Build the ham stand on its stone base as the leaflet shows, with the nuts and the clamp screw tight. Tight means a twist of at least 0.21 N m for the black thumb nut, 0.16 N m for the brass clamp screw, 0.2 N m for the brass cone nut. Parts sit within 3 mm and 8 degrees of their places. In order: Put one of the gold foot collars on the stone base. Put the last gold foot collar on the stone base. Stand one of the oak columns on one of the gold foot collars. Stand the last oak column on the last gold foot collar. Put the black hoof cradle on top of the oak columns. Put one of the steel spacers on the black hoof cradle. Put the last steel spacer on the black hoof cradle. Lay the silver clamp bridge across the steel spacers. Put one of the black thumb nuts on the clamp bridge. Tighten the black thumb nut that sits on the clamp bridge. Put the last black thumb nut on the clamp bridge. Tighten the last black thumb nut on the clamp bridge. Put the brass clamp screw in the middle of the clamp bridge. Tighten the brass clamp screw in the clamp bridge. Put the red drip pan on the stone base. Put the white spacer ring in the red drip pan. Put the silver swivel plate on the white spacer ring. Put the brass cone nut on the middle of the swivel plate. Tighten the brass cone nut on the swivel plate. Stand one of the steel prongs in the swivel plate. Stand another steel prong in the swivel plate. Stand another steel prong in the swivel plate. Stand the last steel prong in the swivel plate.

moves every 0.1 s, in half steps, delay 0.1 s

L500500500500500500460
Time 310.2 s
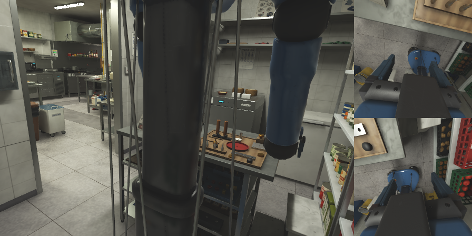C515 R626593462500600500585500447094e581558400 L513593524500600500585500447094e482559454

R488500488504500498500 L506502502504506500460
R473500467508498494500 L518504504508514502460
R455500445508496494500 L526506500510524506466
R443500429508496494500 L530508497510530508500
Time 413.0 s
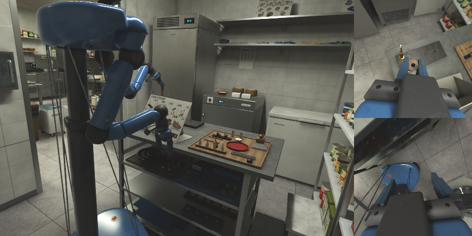C515 R486619508512599508561499420094e414577461 L473550707563573527544495410023e413558634

hold
L500504502
L498510504
L498514502
L498514502
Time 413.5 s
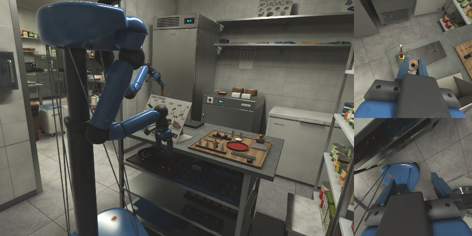C515 R487619508512599508561499420094e414577461 L473551707563573526544495410023e413558634

L498510502
hold
hold
L500506498504500504500
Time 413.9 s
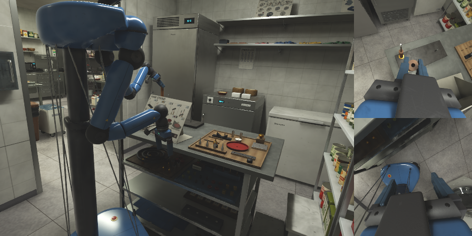C515 R487619508512599508561499420094e414577461 L473553707563573526544494410023e412559633

L502514494508500504500
L504524494508500504500
L504534496506500502500
L502552498
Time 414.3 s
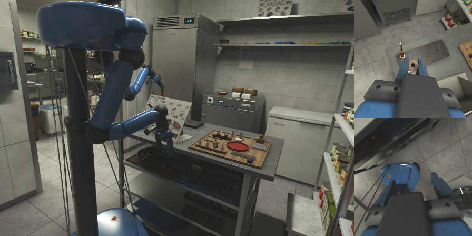C515 R486619508512599508561499420094e414577461 L473556706561573529544499410023e412562630

L500566500
L500570500
L500568500
L500570500
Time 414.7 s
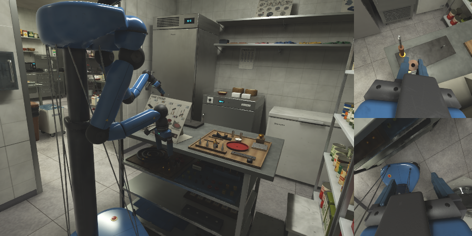C515 R486619508512599508561499420094e414577461 L474569705561573530544500410023e410567624

L500570500
L498570500
L498568500
L500562500
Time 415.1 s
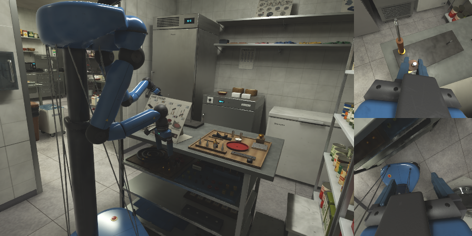C515 R486619508512599508561499420094e414577461 L474585705561573530544500410023e408571619

L500552498
L500536498
L500522500
L500510500
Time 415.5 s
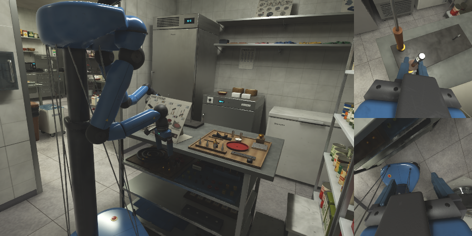C515 R486619508512599508561499420094e414577461 L474597705561573530544500410023e407573616

hold
hold
L500500500500500500515
hold
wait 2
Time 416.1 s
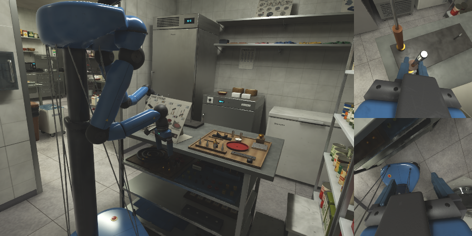C515 R486619508512599508561499420094e414577461 L474598705561573530544500410023e407573616

hold
L500500500
hold
hold
L482480492
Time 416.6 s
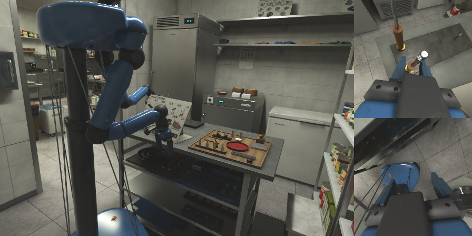C515 R486619508512599508561499420094e414577461 L474598705561573530544500410038e407573616

L464458483
L456440479498498500500
L458428483496496500500
L472416497492490500500
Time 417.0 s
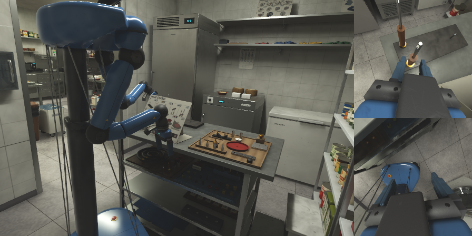C515 R486619508512599508561499420094e414577461 L466588702561573530545500411038e404574615

L490404514488482500500
L498400526486476500500
L499402530484474498500
L499410530484470496500
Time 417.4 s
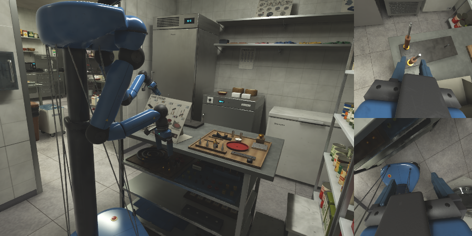C515 R487619508512599508561499420094e414577461 L463568706557576533558492419038e406569623

L497422530484468496500
L497432528484468496500
L495438530486468496500
L497442530486468496500
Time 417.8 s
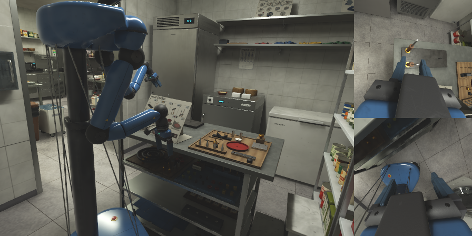C515 R486619508512599508561499420094e414577461 L463551712551578536575480437038e411559634

L497446528486468496500
L495448528486468496500
L496452526488466494500
L496454526488466494500
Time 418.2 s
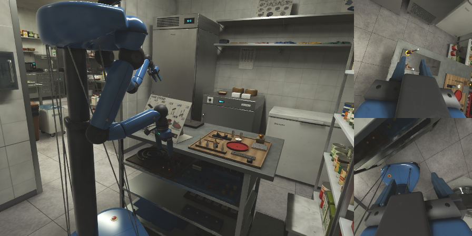C515 R487619508512599508561499420094e414577461 L462539719544580540587472460038e415549641

L496456526488466494500
L496458524488466494500
L496462524488468494500
L496462524490468492500
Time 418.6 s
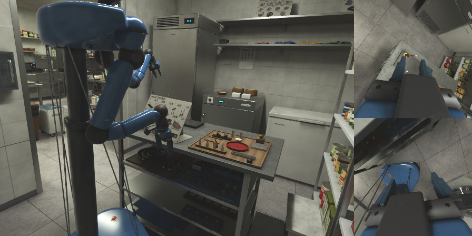C515 R486619508512599508561499420094e414577461 L461530724537582543593465486038e418540646

L496464522490468492500
L496472518492474494500
L498480512496482496500
L498488506498490498500
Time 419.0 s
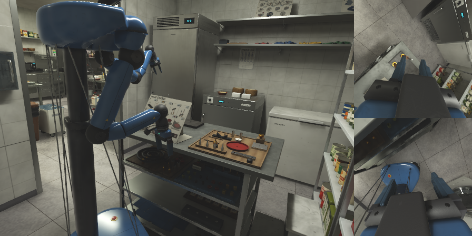C515 R486619508512599508561499420094e414577461 L460523729532584544591460509038e420531650

hold
hold
hold
B501496496
B504485483
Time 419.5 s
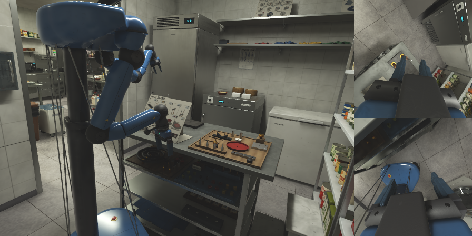C515 R486619508512599508561499420094e414577461 L460522729532584545591460512038e420530651

B508471466
B511459451
L520492484 B513450442
B513447438
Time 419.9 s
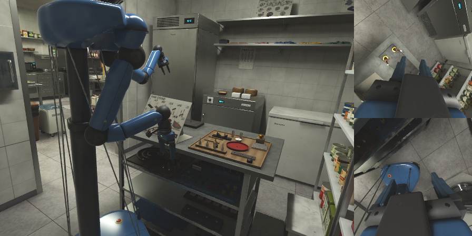C515 R493618493514599506553498415094e417577452 L487523717536584541591459503038e441530640

B512450441
B510459450
B507471465
B503486482
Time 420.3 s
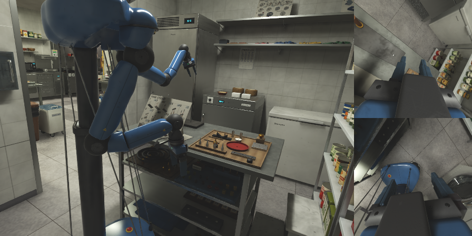C515 R505619459513599505537500407094e421577434 L540522679542584535591460487038e478530616

B503494490
B509492484
B518484471
B525477459
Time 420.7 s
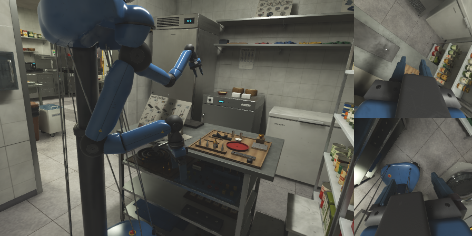C515 R505618453515599503532498405094e422577430 L549522671545583532589459482038e488530608

B529470450
B531467445
B531467445
B528470449
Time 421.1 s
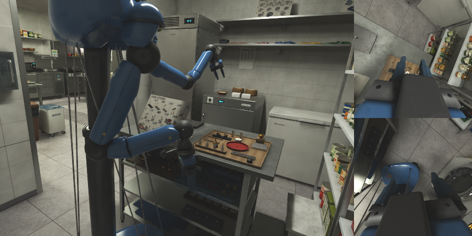C515 R515619432514599502518499402094e428577422 L592523641548584526586460469038e520530589

B523475457
B518483467
B511490480
hold
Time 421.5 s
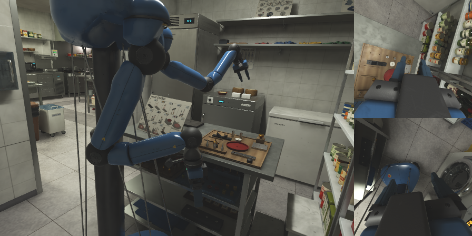C515 R519619412515599500505499400094e433577415 L624522609551584519581460458038e546530567

hold
hold
hold
hold
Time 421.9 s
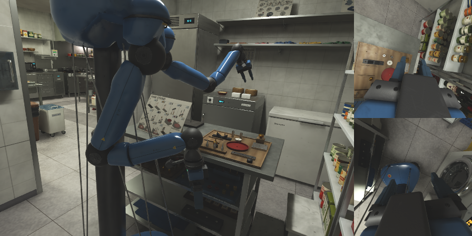C515 R519618411515599499504499400094e433577414 L626522607552584518581460457038e548530565

hold
hold
hold
hold
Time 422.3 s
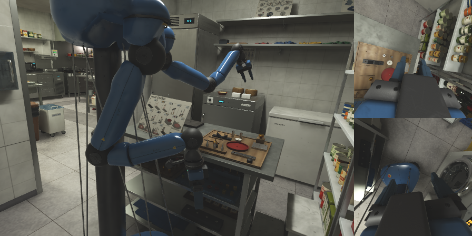C515 R520619410515599500504499400094e433577414 L626522606552584518581460457038e548530565

hold
hold
hold
hold
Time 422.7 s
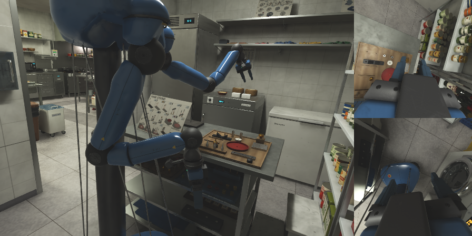C515 R519618411515599499504499400094e433577414 L625522607552584518581459457038e548530565

hold
L492518498496492502500
L482538498490484506500
L476554498486476508500
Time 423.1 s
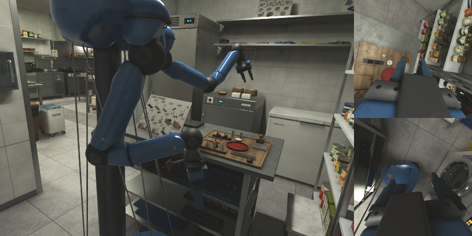C515 R520619411515599500504499400094e433577414 L625524606551584519582459460038e547531565

L474564498484470508500
L474570496484468510500
L472570495486468510500
L472570495488468508500
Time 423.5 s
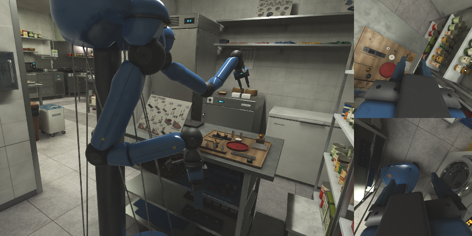C515 R519619411515599499504499400094e433577414 L620537605541589518591462482038e545538563

L472570495488468508500
L472572497488466510500
L470572497490466512500
L470572495490468512500
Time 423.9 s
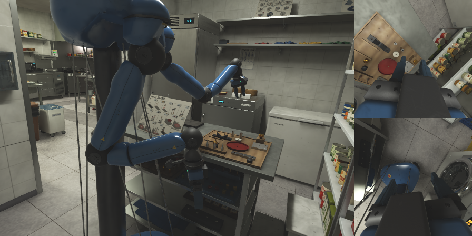C515 R519619411515599499504499400094e433577414 L614553605531593519594467509038e541546560

L470572493492466512500
L468574493492466512500
L466574493492468512500
L464572493494468512500
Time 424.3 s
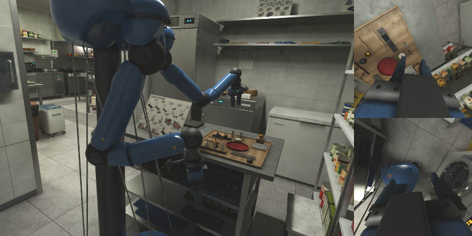C515 R520619411515599499504499400094e433577414 L607570603517597518591477535038e537552557

L464572491496466514500
L464572489496466516500
L464570489496468516500
L462570489498468516500
